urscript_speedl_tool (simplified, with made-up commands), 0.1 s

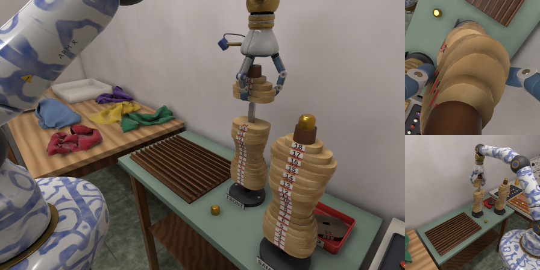R 136 173 608, 0 100 1, 73 0 68, 74, tips 0 -51 147, 37 21 146, -37 21 146. Base. Camera 1275, -2 44 90, 100 4 0

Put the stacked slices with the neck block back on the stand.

speedl(in_tool([-0.002, 0.001, 0.076, 0.00, 0.00, 0.00]), a=5)
rq_move(149)
set_thumb([0.000, 0.000, 0.000])
set_index([0.000, 0.000, 0.000])
set_middle([0.000, 0.000, 0.000])
set_base([0.000, 0.000, 0.00])
